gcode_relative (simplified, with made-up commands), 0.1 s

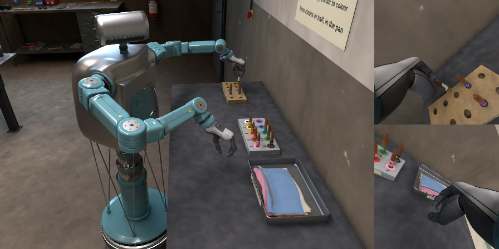R 571 -115 122, 7 0 -100, 100 0 7, 20, tips 15 29 124, 21 64 125, 4 64 125. L 425 667 128, 8 4 -100, -91 -42 -9, 3, tips 17 -33 124, 16 -59 125, 7 -44 63. Base. Camera 825 -1049 846, -35 78 -52, 92 39 -3

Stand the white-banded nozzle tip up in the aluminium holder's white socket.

T1 G91 G1 X0.0 Y0.0 Z0.0 A0.0 B0.0 C0.0 S20.5
T2 G91 G1 X1.3 Y-1.5 Z12.4 A0.0 B0.0 C0.0 S0.0
